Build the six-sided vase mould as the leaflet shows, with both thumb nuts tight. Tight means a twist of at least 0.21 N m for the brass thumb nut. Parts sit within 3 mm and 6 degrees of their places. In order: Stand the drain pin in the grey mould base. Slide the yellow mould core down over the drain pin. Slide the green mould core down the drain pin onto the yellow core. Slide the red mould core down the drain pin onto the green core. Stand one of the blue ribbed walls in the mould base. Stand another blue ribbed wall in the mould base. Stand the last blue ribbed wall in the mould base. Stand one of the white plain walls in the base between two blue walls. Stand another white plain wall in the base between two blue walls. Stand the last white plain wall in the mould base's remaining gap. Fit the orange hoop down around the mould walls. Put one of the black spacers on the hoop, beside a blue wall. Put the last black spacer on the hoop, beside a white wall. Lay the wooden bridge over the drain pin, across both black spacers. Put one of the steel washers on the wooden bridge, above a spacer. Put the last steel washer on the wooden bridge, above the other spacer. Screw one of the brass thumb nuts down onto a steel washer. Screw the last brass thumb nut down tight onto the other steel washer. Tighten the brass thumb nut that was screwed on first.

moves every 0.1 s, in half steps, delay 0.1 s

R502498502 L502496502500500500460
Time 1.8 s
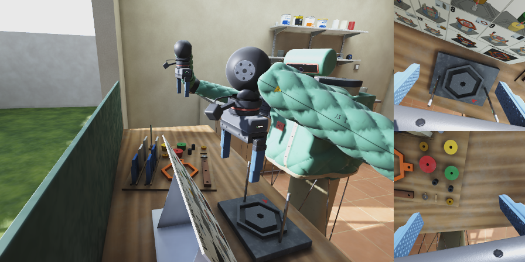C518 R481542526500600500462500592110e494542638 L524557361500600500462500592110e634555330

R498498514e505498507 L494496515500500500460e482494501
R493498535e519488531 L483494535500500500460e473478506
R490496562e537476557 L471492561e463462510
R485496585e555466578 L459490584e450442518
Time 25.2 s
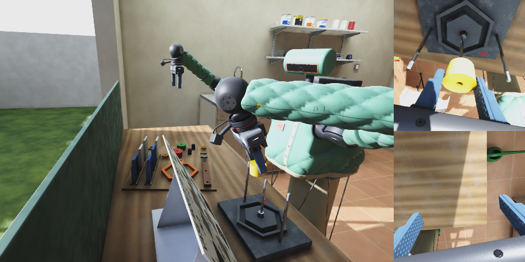C518 R467542600500600500462500592110e539543687 L545568382542591508482500598043e642521335

L531508505
L527510506
L521512503
L512512502
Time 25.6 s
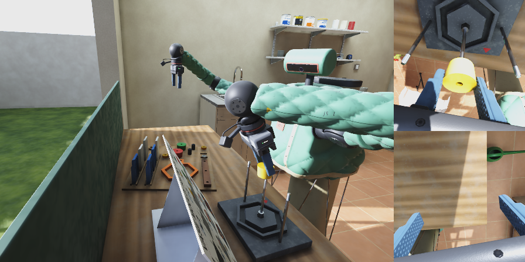C518 R467542600500600500462500592110e539543687 L551571384542591508482500598043e646524334

L506512499
L504512499
L504514499
L502526500e490504500
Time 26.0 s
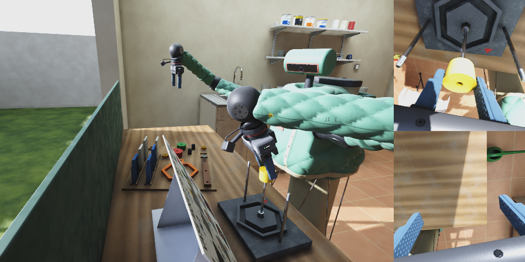C518 R467542600500600500462500592110e539543687 L551573384542590508482500598043e646525333

L502540500e489510498
L504548499e488512498
L504554497
L502554498
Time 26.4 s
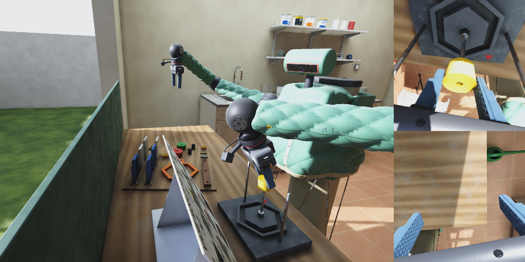C518 R467542600500600500462500592110e539543687 L551584384542590508482500598043e646528333

L502558500
L504556499
L504554499
L502540500e484506501
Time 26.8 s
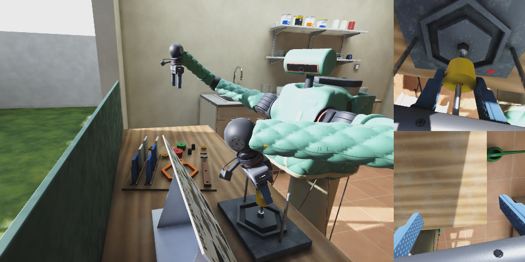C518 R467542600500600500462500592110e539543687 L551597384542590508482500598043e645533332

L502526500e488502500
L502510500
hold
hold
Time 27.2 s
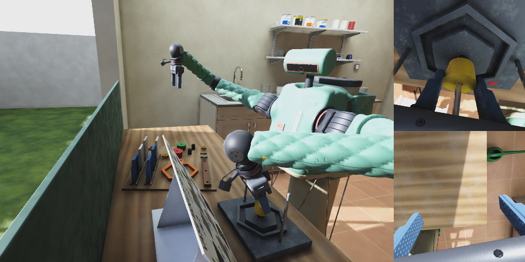C518 R467542600500600500462500592110e539543687 L551601384542590508482500598043e644533332

hold
L502498498500500502515
L504498497500500502511
L504498499
hold
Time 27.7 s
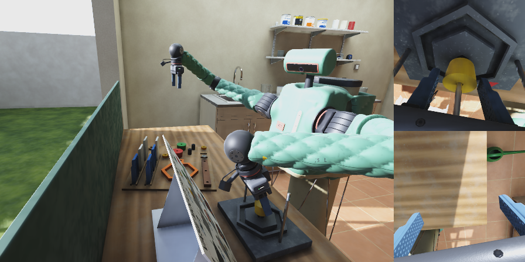C518 R467542600500600500462500592110e539543687 L551601384541591508482500598054e645534331

L502486500
L502464500
L502436500
L502412500e495468509
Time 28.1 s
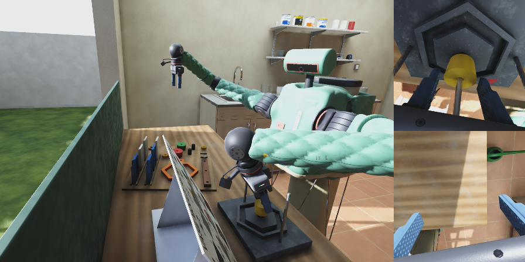C518 R467542600500600500462500592110e539543687 L551596384541591508482500598054e646532332

L502400500e494462511
L502398502e492464511
L494420515
L482448537498500502500
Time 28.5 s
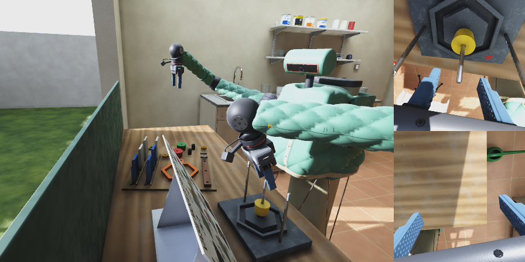C518 R467542600500600500462500592110e539543687 L551575384541591508482500598054e646524334

L469470560499502504514
L460486579499502506500e430466521
L454494592499502508500e421462527
L453496597498502511500e418466529
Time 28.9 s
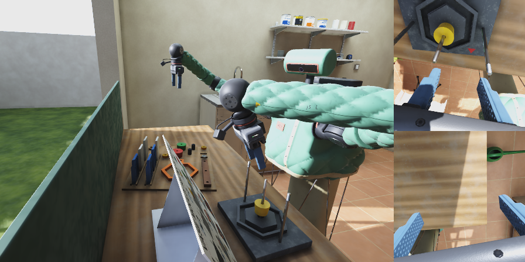C518 R467542600500600500462500592110e538543687 L543570399538592506483500598066e633516338

L454502592500502510500e416472532
L452506593500502510500e414476534
L452514593500502510500e411480536
L452520593500502510500e411484538
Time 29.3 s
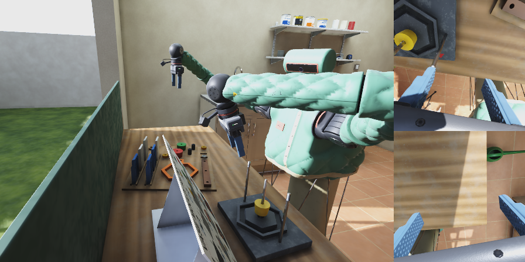C518 R467542600500600500462500592110e539543687 L532570421531595504485501599068e616510346

L454522590500502510500e412488542
L454522590500502510500e412492544
L454522590500502510500e411492549
L452524595500502510500e408494555
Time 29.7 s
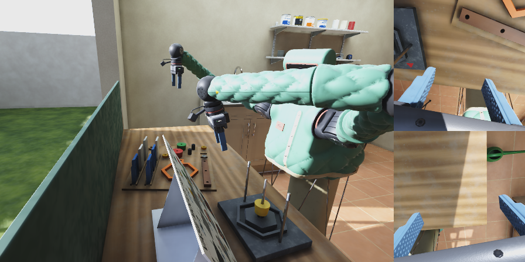C518 R467542600500600500462500592110e539543687 L520576444524597502487501599068e598506356

L454524592500502510500e412496557
L452524593502502510500e412500561
L452522591502502510500e415502564
L454522590500502510500e416504568
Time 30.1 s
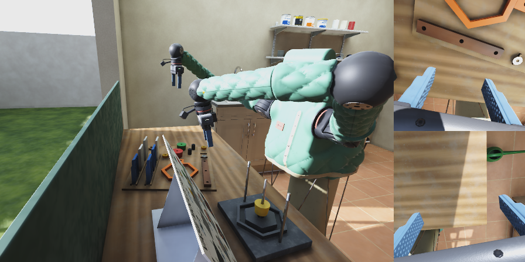C518 R467542600500600500462500592110e538543687 L510581462519598502488500599068e580505369

L454522590500502510500e418504572
L454524590500500510500e421508573
L454524590500502510500e423510577
L452522591500502510500e426512581
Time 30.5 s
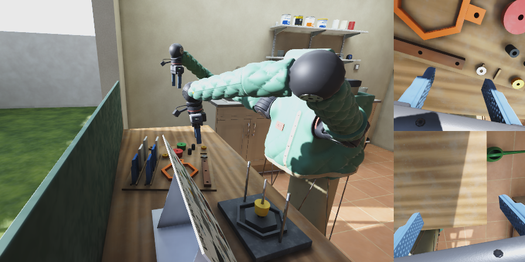C518 R467542600500600500462500592110e538543687 L498588485511599501489501599068e565504385

L454522590500502510500e430514582
L454522590500502510500e432516584
L454520590500502510500e435518587
L453520586500502510500e441520584
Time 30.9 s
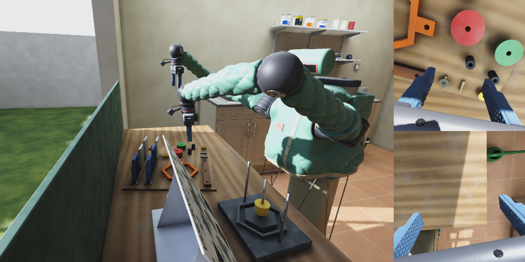C518 R467542600500600500462500592110e538543687 L488593506505600500491501600068e552506402

L461518573502502510500e451522575
L472510553e464518556
L484504529501500504500e475516536
L496500511
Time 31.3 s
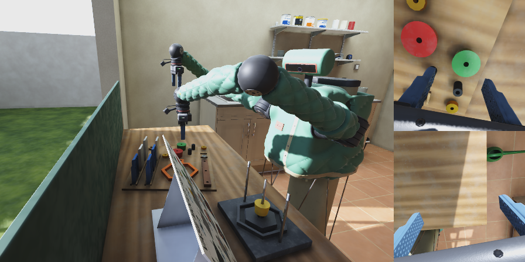C518 R467542600500600500462500592110e538542687 L481596519501600500492500600068e545507414

L502498500500500502500
hold
hold
L502520498
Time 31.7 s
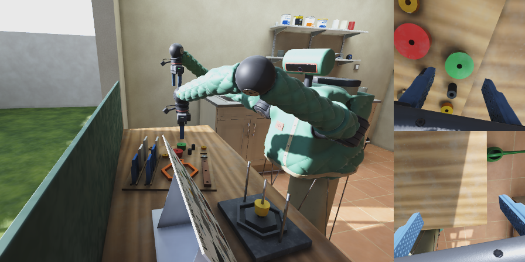C518 R467542600500600500462500592110e538543687 L481597519500600500492500600068e545507414

L502544498
L502554498
L502550498e480536511
L502540500e484526513
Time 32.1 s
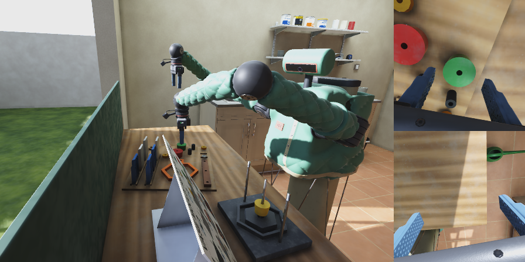C518 R466542600500600500462500592110e538543687 L481608518500600500492500600068e542513414

L502522500
L504510499
hold
hold
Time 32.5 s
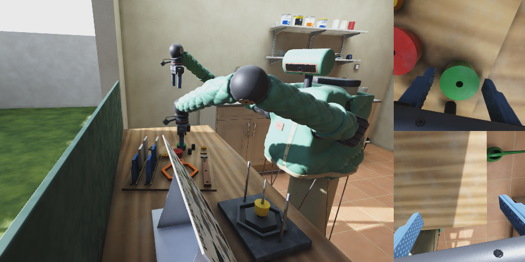C518 R467542600500600500462500592110e538543687 L481611519500600500492500600068e542514415

L502496498500500500460
L502496500500500500460
L502498500500500500460
L502498500500500500490
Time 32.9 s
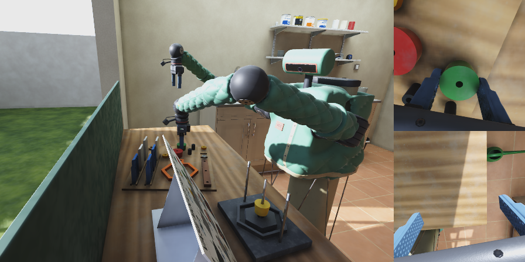C518 R467542600500600500462500592110e538543687 L481611519500600500492500600050e541514415

L504494497500500500490
L504478497500500502490
L502462500
L502456500500500500500
L502460500e499492508
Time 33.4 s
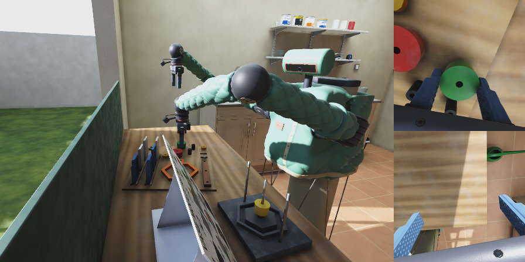C518 R467542600500600500462500592110e538543687 L481605518500600500492500600050e543512414

L502474500
hold
hold
hold
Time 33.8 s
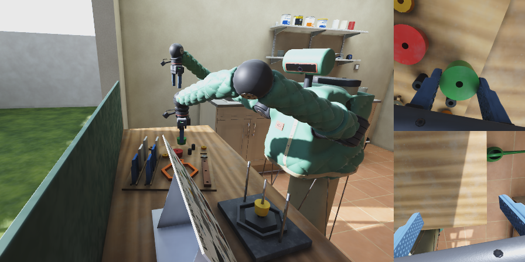C518 R467542600500600500462500592110e538542687 L481602519500600500492500600050e543510414

L513490478500502500500
L525482455
L536474432502504500500e532494444
L543470416500506500500e542488435
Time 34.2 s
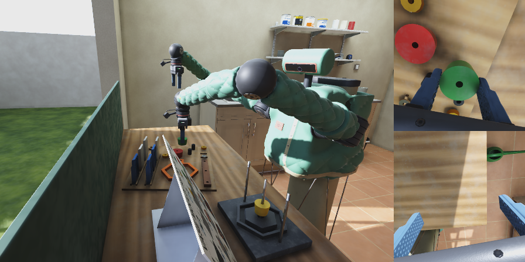C518 R467542600500600500462500592110e538543687 L485600510500600500494500600050e549508406

L546464408500506500500e549490425
L548464405500506500500e555494422
L548466405500506498500e557498424
L548466407500506498500e559498428
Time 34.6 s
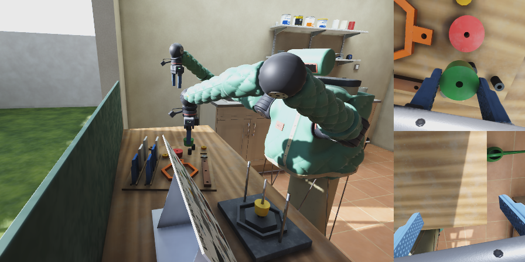C518 R467542600500600500462500592110e538543687 L493594492499600500498500600050e563505387

L548466407500506500500e562500431
L548466405498506500500e566504431
L548466407498506498500e569504434
L548466405500508498500e571506438
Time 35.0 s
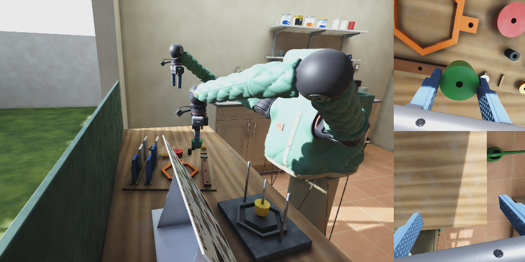C518 R467542600500600500462500592110e538543687 L503587471499600500503500600050e580504370

L547464403500508500500e577508437
L548466405500506500500e578512441
L548466407500506498500e577514447
L546466406498506498500e579516449
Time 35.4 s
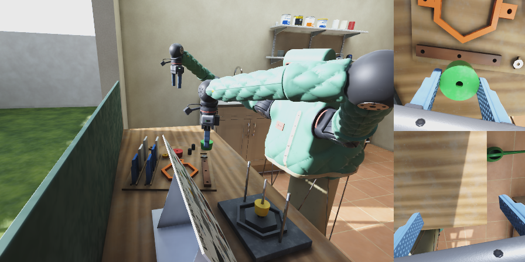C518 R467542600500600500462500592110e539543687 L515579448500600501509499600050e600505355

L546464408498506500500e580518453
L548466407500506500500e584520454
L549464403500506500500e584524458
L549466403500506500500e583526462
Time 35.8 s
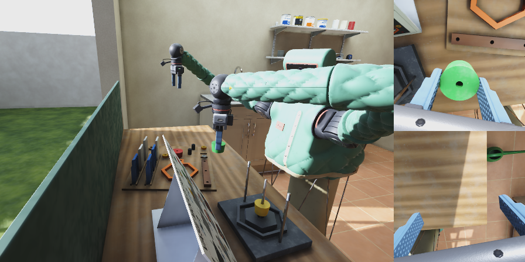C518 R467542600500600500462500592110e539543687 L523573430499600501513500599050e621510344

L548468405500506498500e580528467
L547472403498506498500e578532469
L547482403498506500500e577536474
L549490401500506500500e579540475
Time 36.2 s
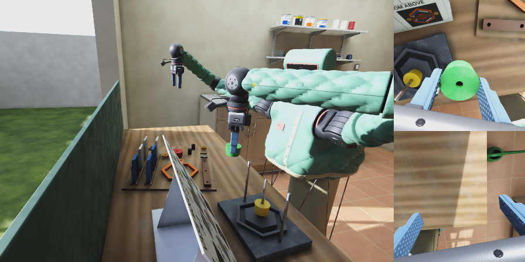C518 R467542600500600500462500592110e539543687 L534567406500600500518500598050e641517337

L550498405500506500500e573544478
L545504414498506498500e560540482
L536504432498504498500e543530489
L523502454500502500500e527522494
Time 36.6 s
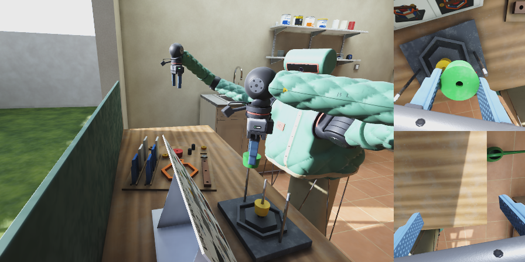C518 R467542600500600500462500592110e539543687 L543567389500600500522500598050e656526333

L512500476500502500500
hold
hold
hold
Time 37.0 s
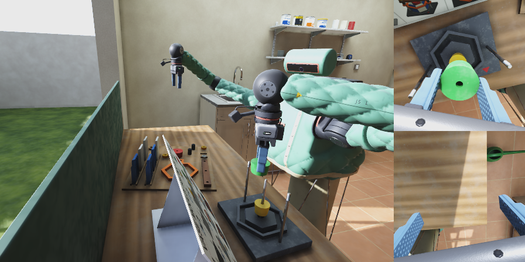C518 R467542600500600500462500592110e539543687 L545568384500600500523500597050e659527332

L514504498
L526510496
L530514495
L526514496
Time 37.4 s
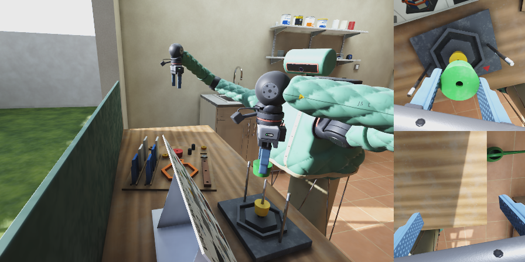C518 R467542600500600500462500592110e539543687 L548569384500600500523500597050e663530332

L516514497
L506512499
L502510500
L502512500
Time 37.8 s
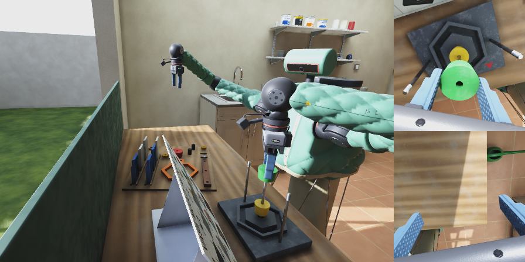C518 R467542600500600500462500592110e539543687 L550573384500600500523500597050e664532331

L504522499
L504532499
L502544498e494504499
L502554500
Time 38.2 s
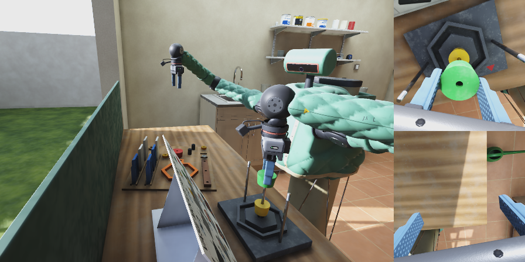C518 R467542600500600500462500592110e539543687 L550579384500600500523500597050e665534331

L502554500
L502552500
L504540499
L504526499
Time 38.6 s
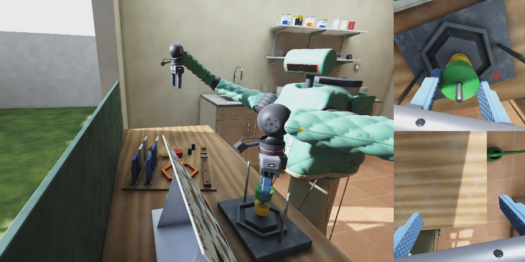C518 R467542600500600500462500592110e538543687 L550591384500600500523500597050e665538330

L504510499
L502500500
hold
hold
